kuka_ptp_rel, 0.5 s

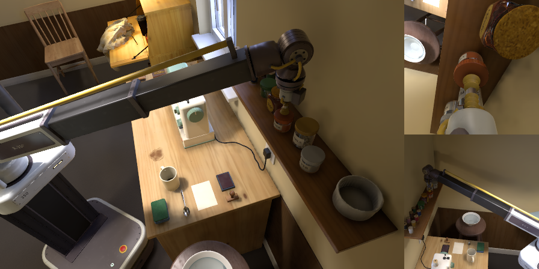R joints -28 106 259 271 0 -104 42, 912 460 60, 2 1 -100, 24 97 1, 40. Torso joints 701. Camera 1003 -78 560, -39 55 -74, 87 48 -10

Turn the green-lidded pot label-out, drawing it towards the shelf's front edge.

PTP_REL {A1 -1.53, A2 2.27, A3 -14.6, A4 -14.7, A5 -0.20, A6 8.94, A7 -14.72}
